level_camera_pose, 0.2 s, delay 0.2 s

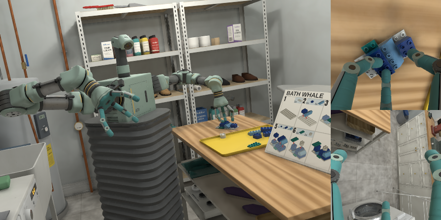R -157 195 964, 69 62 -37, -19 -34 -92, 142, tips 0 -82 147, 71 41 147, -71 41 147. L 311 452 1746, 14 98 -12, 74 -18 -65, 38, tips 0 51 147, 14 -7 145, -13 -7 146. Base. Camera 501, -3 19 98, 99 13 0
R461549491569562463481466408142t500500500i500500500m500500500 L578613686514598488574482435038t500500500i500500500m500500500 B500500500

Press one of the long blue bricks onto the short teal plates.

L578618687513598488574482435046i500496502m495496503
